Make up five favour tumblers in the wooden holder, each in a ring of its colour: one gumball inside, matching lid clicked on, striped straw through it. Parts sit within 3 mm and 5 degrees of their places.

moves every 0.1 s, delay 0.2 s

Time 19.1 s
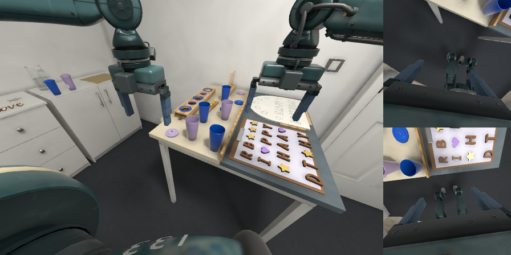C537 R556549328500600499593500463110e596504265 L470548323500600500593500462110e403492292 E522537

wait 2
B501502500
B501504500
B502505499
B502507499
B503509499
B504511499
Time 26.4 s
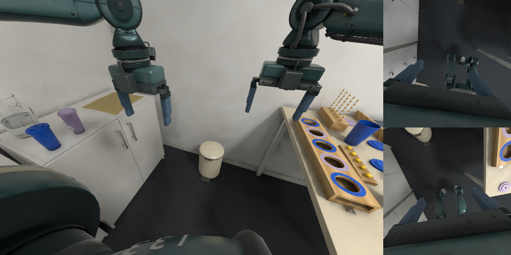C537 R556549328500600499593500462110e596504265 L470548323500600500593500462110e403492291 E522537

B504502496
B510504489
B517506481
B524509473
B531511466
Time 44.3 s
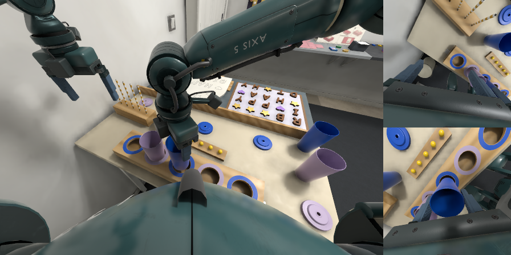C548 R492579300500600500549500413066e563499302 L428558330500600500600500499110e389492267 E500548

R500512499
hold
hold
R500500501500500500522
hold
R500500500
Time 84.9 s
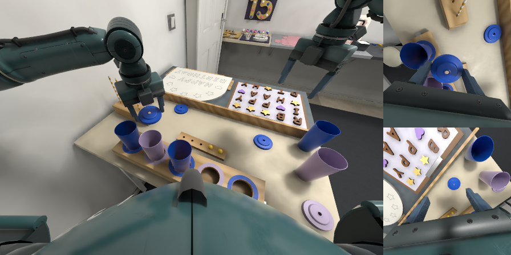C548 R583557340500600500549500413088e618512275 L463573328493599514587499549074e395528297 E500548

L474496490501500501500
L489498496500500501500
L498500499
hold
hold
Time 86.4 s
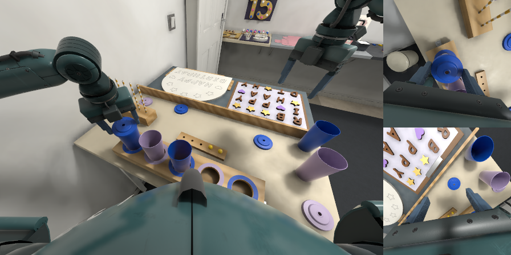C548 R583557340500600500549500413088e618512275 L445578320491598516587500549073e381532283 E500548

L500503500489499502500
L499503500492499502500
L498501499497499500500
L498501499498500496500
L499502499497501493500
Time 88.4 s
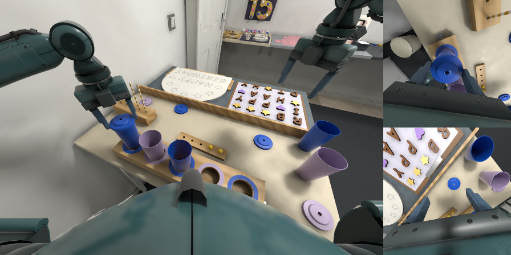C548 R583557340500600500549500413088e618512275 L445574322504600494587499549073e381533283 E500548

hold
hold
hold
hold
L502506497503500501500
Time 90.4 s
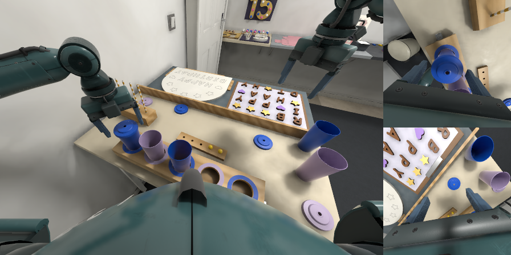C548 R583557340500600500549500413088e618512275 L446580320502600499587499549093e380533282 E500548

hold
L500499500
hold
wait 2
L495496514500500500460
L491491528500500500460
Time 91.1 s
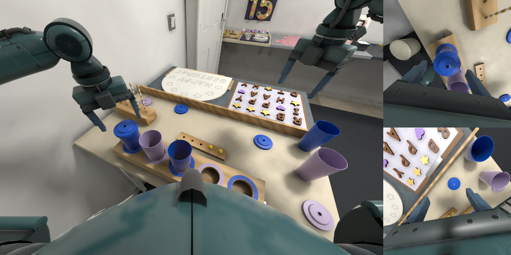C548 R583557340500600500549500413088e618512275 L446574320502600499587499549093e381531282 E500548

L489487537500500501460
L488485542500500501460
L487485544501500500460
L486486545501500500460e516491515
L485487545501500501465
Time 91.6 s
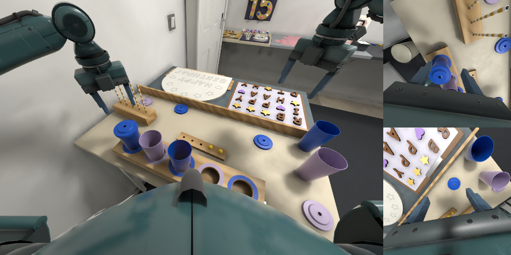C548 R583557340500600500549500413088e618512275 L441568335501600499587500549066e385529287 E500548

L486488546
L486491546
L486493545
L488495539
L491496529
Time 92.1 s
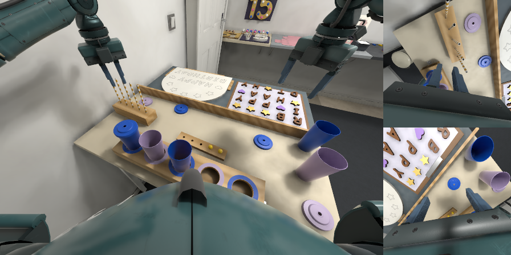C548 R583557340500600500549500413088e618512275 L434561360501600499587499549022e397525297 E500548

L495498516
hold
hold
hold
hold
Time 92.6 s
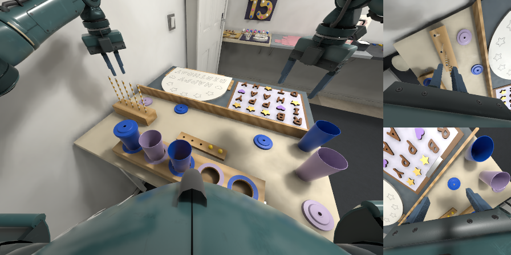C548 R583557340500600500549500413088e618512275 L430559373501600499587500549022e407524304 E500548

L501515499500500501495
L501529498e491511497
L500531499
L500522500
L500512500
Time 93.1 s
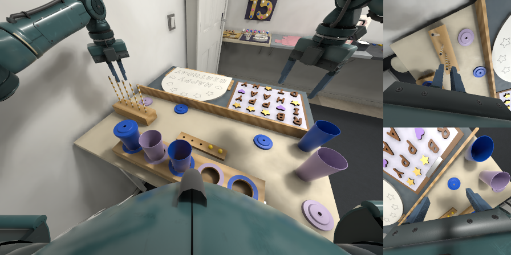C548 R583557340500600500549500413088e618512275 L430567372500600500587500549017e405526303 E500548

hold
hold
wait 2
L500500500500500500491
hold
hold
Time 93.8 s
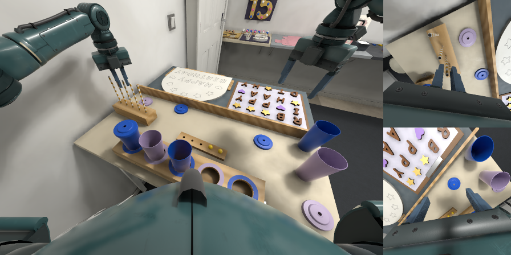C548 R583557340500600500549500413088e618512275 L430572373500600500587500549017e404529303 E500548

hold
L500491500
L501476500
L503464495
L505460487
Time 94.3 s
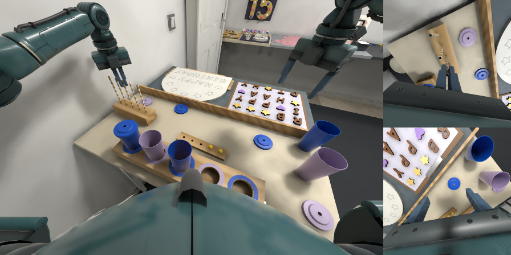C548 R583557340500600500549500413088e618512275 L430570372500600500587500549006e404528303 E500548

L508464475e488484489
L511473462e477483480
L513479454500500500500e474484477
L514481452e477483476
L515482452e481483477
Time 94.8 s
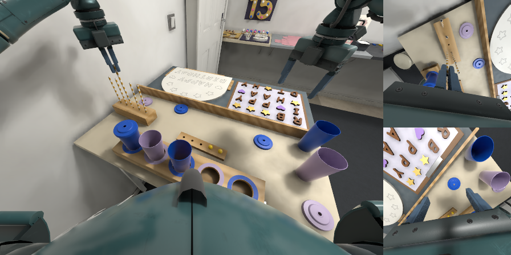C548 R583557340500600500549500413088e618512275 L433552362500600500587500549006e400519298 E500548

L515482451e485481477
L515481451e487485479
L515481451499500499500e490485480
L513483456e493483481
L510486464e495487485
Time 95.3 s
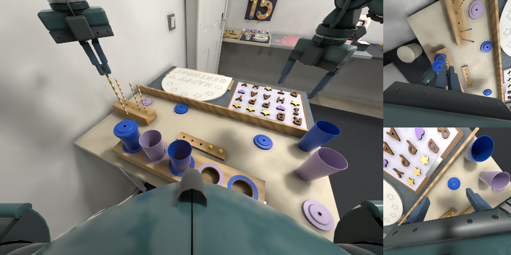C548 R583557340500600500549500413088e618512275 L441541336499600501587500549006e390510286 E500548

L507491476
L504497490
hold
hold
hold
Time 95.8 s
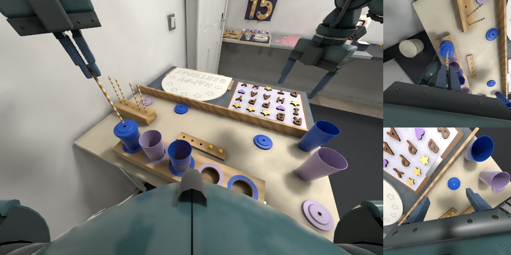C548 R583557340500600500549500413088e618512275 L446535319500600501587500549006e387505279 E500548

hold
L498502502497500498500
L496505504495500497500
L495508505496500497500
L497509504497500498500
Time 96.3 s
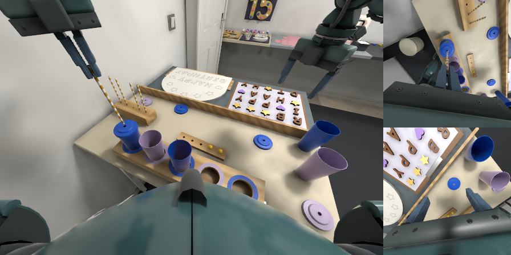C548 R583557340500600500549500413088e618512275 L445536320502600497587499549006e387506279 E500548

L499514501
L501522500
L501534500
L501544499
L501548499e492517499
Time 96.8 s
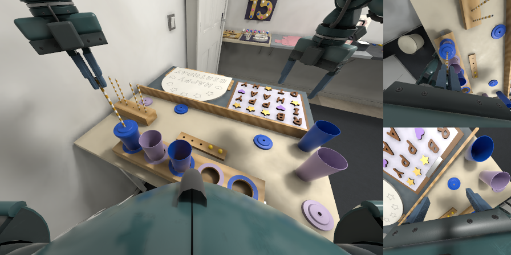C548 R583557340500600500549500413088e618512275 L445545321504600494587499549006e385510280 E500548

L502547499e494514499
L502537499
L501524499
L500512500
hold
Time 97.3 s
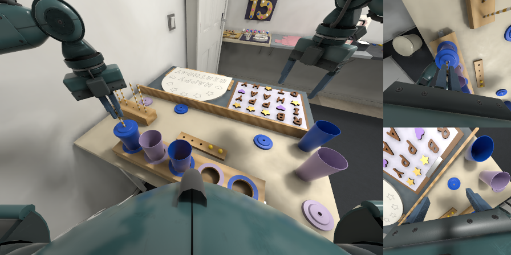C548 R583557340500600500549500413088e618512275 L445568321504600494587499549006e382518280 E500548

hold
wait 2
L500499500500500500504
hold
L501490500
L503474501
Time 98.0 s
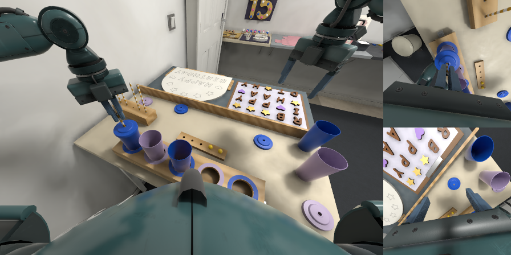C548 R583557340500600500549500413088e618512275 L445570320504600494587499549010e382519280 E500548

L511468503502500501500
L521476506505500503500
L522487505505500504500
L511495503
hold
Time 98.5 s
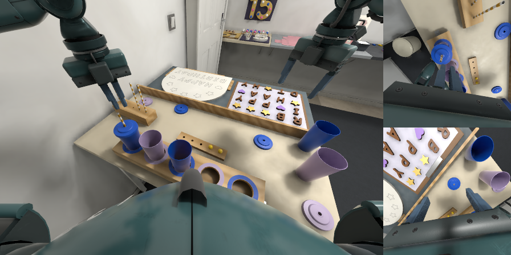C548 R583557340500600500549500413088e618512275 L452558322501600498587500549010e386514283 E500548

hold
hold
hold
B499500499
B498501492
B497503477
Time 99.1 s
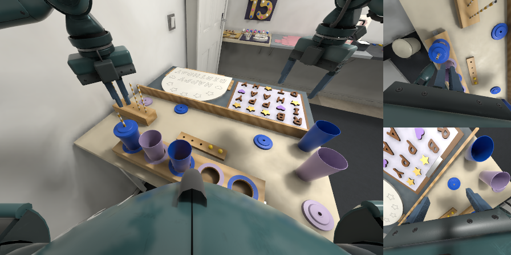C548 R583557340500600500549500413088e618512275 L453557323500600500587500549010e388512285 E500548

B495506461
B493509448
B492510439
B491511433
L501500500 B491511432
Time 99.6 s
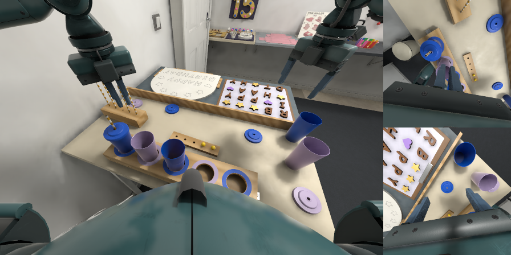C548 R583557340500600500549500413088e618512275 L453557323500600499587500549010e388512285 E500548

B491511434
B492510441
B493508453
B495505467
R500500500500500500500 B498502482
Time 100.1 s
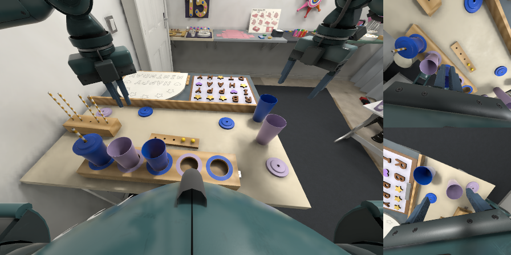C548 R583557340500600500549500413088e618512275 L453557323500600499587500549010e388512285 E500548

hold
hold
hold
hold
hold
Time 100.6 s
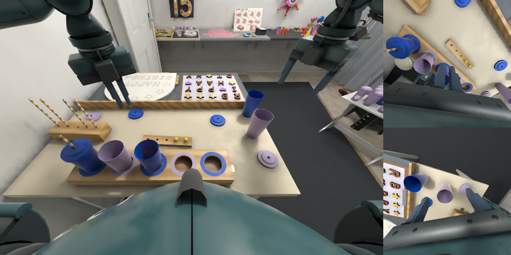C548 R583557340500600500549500413088e618512274 L453557323500600499587500549010e388512285 E500548

hold
R491511499500496500500 L495500519
R482523497500491500500 L489500538
R476532497500487500500 L487501543
R473535497500486500500 L489500537
